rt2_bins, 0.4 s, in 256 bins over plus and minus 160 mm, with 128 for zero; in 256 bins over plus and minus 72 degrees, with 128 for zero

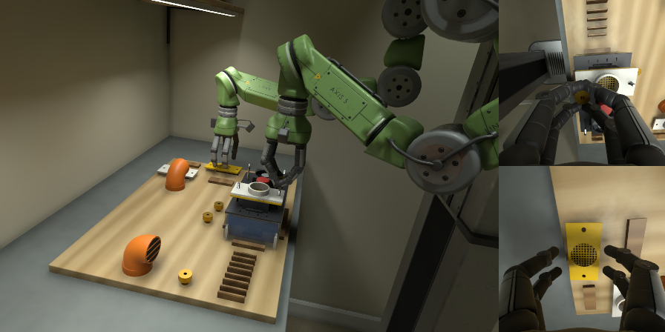R 516 -266 59, -1 0 -100, 7 100 0, 67, tips 18 -41 146, 18 42 146, -18 42 146, -18 -42 147. L 306 61 171, 0 0 -100, 100 -10 0, 0, tips 19 5 146, 18 -2 145, -18 -3 146, -18 3 146. Base. Camera 277 735 473, 14 -91 -39, -98 -19 10

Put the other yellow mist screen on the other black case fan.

0 128 129 127 128 128 128 118 128 128 128 128 128 128 128 128 128 128 128 128 128 129 120 128 128 128 255 128 128 128 128 128 128 128 128 128 128 128 128 128 128 128
